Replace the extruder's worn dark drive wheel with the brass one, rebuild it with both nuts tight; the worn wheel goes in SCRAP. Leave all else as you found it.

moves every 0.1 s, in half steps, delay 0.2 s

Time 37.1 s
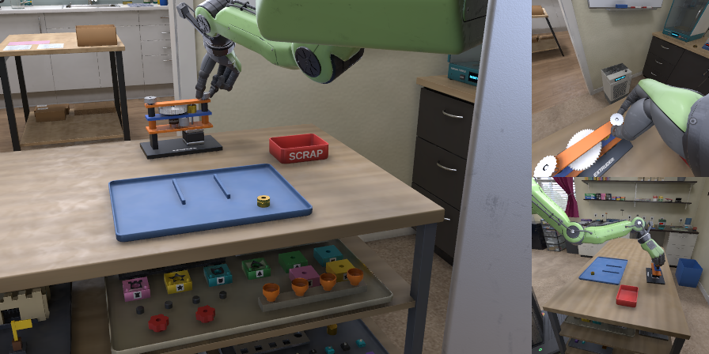C521 R462564555459591511549512587013t515527624i515565625m506544574r490540566e518526472

R491496504485434454500t502514496m500500497r500500497
R490498503492422456500i502487496m500500497r500500497
R488498501498414457500m500500497
R490498497505410456500i501488497m500500497r500501497
R490500493512408456500
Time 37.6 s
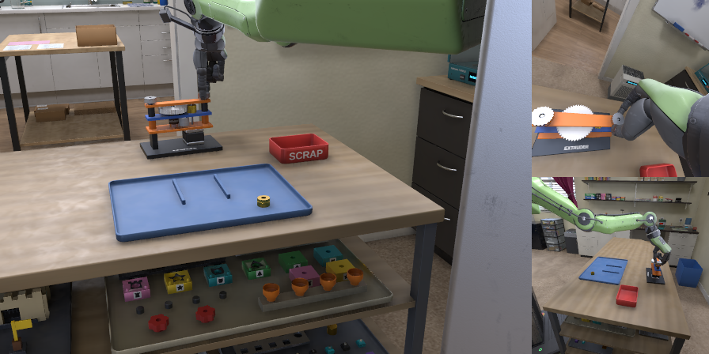C521 R461564555498599488500512599011t516529624i516565625m506544569r490540561e507515476

R491502492520410457500t500513497m500500497r500501497
R494502489526416458500
R496504488531422462500i502487496m500500497r500501498
R498506487538428467500
R500506487538440474500
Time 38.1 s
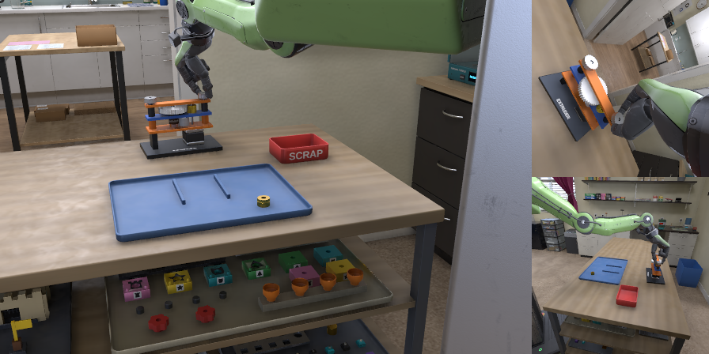C521 R461564555538588528425512565010t516529624i515565625m506544565r490542557e509522472

R502506489534450479500t500509497i502490497m500501499r500501499
R501504492522470486500t500503499i500496499m500501500r500501500
R499502496506492495500t500499500i500501500m500500501r500499500
R498498504482524509500t500497500i500501500r500499501
R497494510461552522500t500496500i500502500
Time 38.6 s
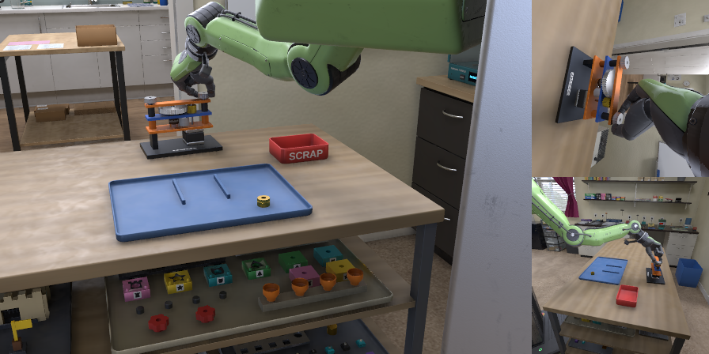C521 R461564554534571562408512537012t516529624i515567625m506545564r490543556e519532466

R498494511456570531500t500495500i500503500
R501494512456582538500
R507494512464590545500t500497500m500499504r500499504
R508494511473596548500m500500506r500499505
R511496504482600549500m500500506r500499506
